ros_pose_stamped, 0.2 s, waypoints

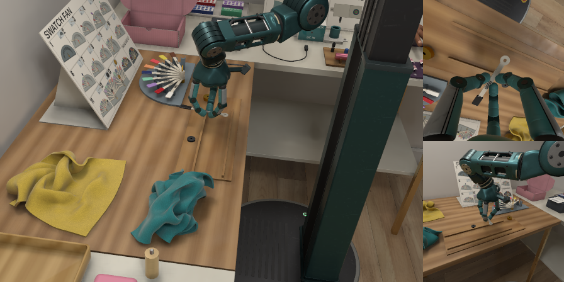R 297 88 68, 2 4 -100, 12 99 4, 10, tips 0 -16 152, 11 6 151, -11 6 151. Base. Camera 196 1151 766, 6 -80 -60, -99 -13 7
pose: {position: {x: 0.2968, y: 0.0885, z: 0.0682}, orientation: {x: 0.059, y: 0.998, z: 0.019, w: 0.008}}
gripper: {position: 0.0105}
thumb: {thumb_x: 0.0000, thumb_y: -0.0159, thumb_z: 0.1522}
index: {index_x: 0.0107, index_y: 0.0062, index_z: 0.1513}
middle: {middle_x: -0.0107, middle_y: 0.0062, middle_z: 0.1515}
base: {forward: 0.0000, left: 0.0000, turn_left: 0.000}

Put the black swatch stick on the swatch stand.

pose: {position: {x: 0.3122, y: 0.0353, z: 0.0751}, orientation: {x: 0.146, y: 0.989, z: 0.009, w: 0.012}}
gripper: {position: 0.0000}
thumb: {thumb_x: 0.0000, thumb_y: -0.0109, thumb_z: 0.1502}
index: {index_x: 0.0076, index_y: 0.0047, index_z: 0.1499}
middle: {middle_x: -0.0071, middle_y: 0.0040, middle_z: 0.1495}
